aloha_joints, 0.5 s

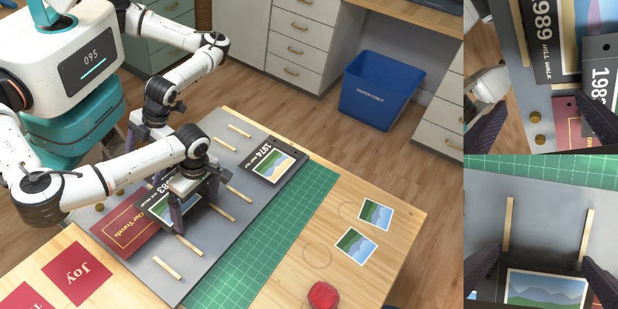R joints 90 29 -93 90 -91 86 -104, 493 -123 65, 0 0 -100, -26 -97 0, 124. L joints 76 15 -81 111 -91 83 -9, 294 -66 76, -19 -27 -94, 96 -26 -12, 103. Torso joints 302. Base. Camera 774 -610 880, -25 64 -73, 92 39 3
[1.326, 0.257, -1.421, 1.940, -1.596, 1.443, -0.162, 0.80, 1.563, 0.511, -1.628, 1.575, -1.580, 1.509, -1.813, 0.97, 0.302, 0.000, 0.000, 0.000]

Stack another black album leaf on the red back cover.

[1.296, 0.502, -1.411, 2.249, -1.608, 1.441, -0.092, 0.81, 1.557, 0.360, -1.627, 1.651, -1.568, 1.508, -1.590, 0.97, 0.302, 0.000, 0.000, 0.000]
